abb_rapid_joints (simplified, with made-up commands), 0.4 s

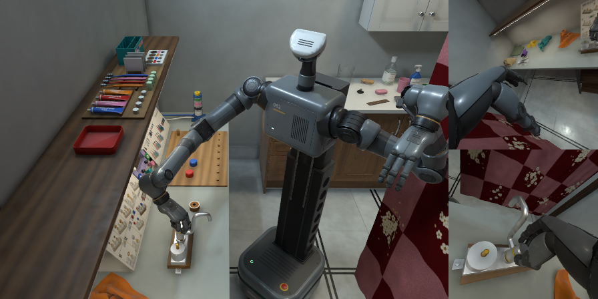R joints 47 32 -34 66 86 -84 -76, 614 -142 127, 0 0 -100, -19 98 0, 27, tips 17 24 124, 25 67 125, 6 68 125, -13 40 67. L joints -24 67 89 135 107 -114 23, 267 441 545, 0 0 -100, -100 0 0, 96, tips 17 13 122, 29 -106 123, 6 -107 125, -18 -107 121. Torso joints 776. Base. Camera 1124 593 1158, -58 -56 -60, -69 72 0
T_ROB_R: MoveAbsJ [46.6,31.7,-34.0,66.4,85.7,-84.1,-75.6], v10, fine, tool0;
T_ROB_R: g_MoveTo 27.3;
T_ROB_R: Set_thumb [16.9,24.1,123.8];
T_ROB_R: Set_index [25.3,67.3,125.0];
T_ROB_R: Set_middle [5.6,68.4,124.8];
T_ROB_R: Set_ring [-13.1,40.4,66.5];
T_ROB_L: MoveAbsJ [-24.3,67.3,88.7,135.5,106.9,-114.0,23.4], v10, fine, tool0;
T_ROB_L: g_MoveTo 96.0;
T_ROB_L: Set_thumb [16.9,12.7,121.9];
T_ROB_L: Set_index [29.1,-106.0,123.5];
T_ROB_L: Set_middle [5.6,-106.9,124.6];
T_ROB_L: Set_ring [-18.0,-107.0,121.0];
Set_torso [775.5];
Set_base [0.0,0.0,0.0];

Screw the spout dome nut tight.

T_ROB_R: MoveAbsJ [46.3,31.8,-33.8,67.0,85.4,-83.9,-74.8], v10, fine, tool0;
T_ROB_R: g_MoveTo 9.4;
T_ROB_R: Set_thumb [18.0,42.6,118.8];
T_ROB_R: Set_index [24.3,58.6,122.0];
T_ROB_R: Set_middle [5.6,59.7,121.7];
T_ROB_R: Set_ring [-13.1,40.5,63.7];
T_ROB_L: MoveAbsJ [-24.3,67.3,88.7,135.4,107.0,-114.1,23.3], v10, fine, tool0;
